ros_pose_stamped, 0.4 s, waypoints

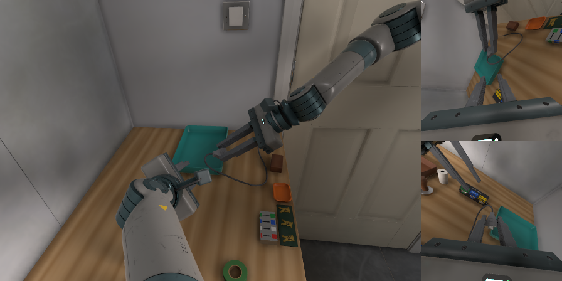R 658 203 143, 59 53 -61, 79 -54 29, 32. L 644 337 157, 54 -65 -53, -72 -4 -69, 34. Camera 252 576 587, 63 -51 -59, -66 -75 -5
right_pose: {position: {x: 0.6575, y: 0.2028, z: 0.1427}, orientation: {x: -0.764, y: -0.473, z: -0.433, w: 0.077}}
right_gripper: {position: 0.0324}
left_pose: {position: {x: 0.6445, y: 0.3366, z: 0.1569}, orientation: {x: -0.534, y: 0.693, z: -0.485, w: 0.016}}
left_gripper: {position: 0.0342}

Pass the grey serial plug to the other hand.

right_pose: {position: {x: 0.6683, y: 0.2651, z: 0.1338}, orientation: {x: -0.562, y: -0.688, z: -0.455, w: 0.061}}
right_gripper: {position: 0.0005}
left_pose: {position: {x: 0.6556, y: 0.3278, z: 0.1454}, orientation: {x: -0.505, y: 0.710, z: -0.490, w: 0.000}}
